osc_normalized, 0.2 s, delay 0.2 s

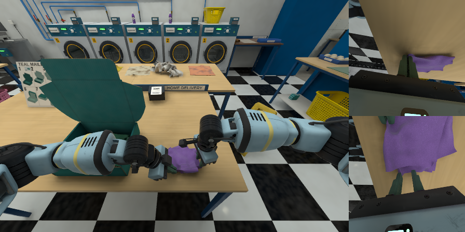R 438 -114 27, 0 1 -100, 97 25 0, 25. L 401 4 17, 5 -54 -84, 100 0 6, 2. Base. Head 0 42. Camera 191 0 513, 74 0 -67, 0 -100 0

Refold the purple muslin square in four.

[0.000, 0.001, -0.016, 0.000, 0.000, 0.000, 0.54, 0.000, 0.000, 0.000, 0.000, 0.000, 0.000, 0.96, 0.000, 0.000, 0.000, 0.000, 0.000]
